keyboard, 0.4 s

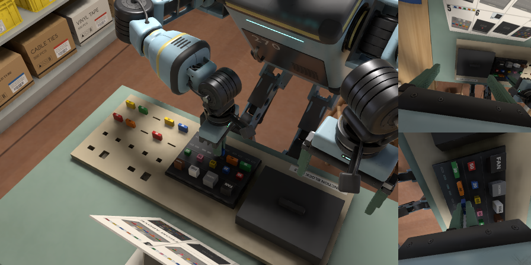R 27 748 576, 0 100 0, -52 0 -85, 8. L 210 533 327, 0 100 0, -79 0 62, 110. Camera 819, -2 76 64, 100 3 0

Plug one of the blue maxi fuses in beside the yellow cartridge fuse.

R> d1 f4 x8
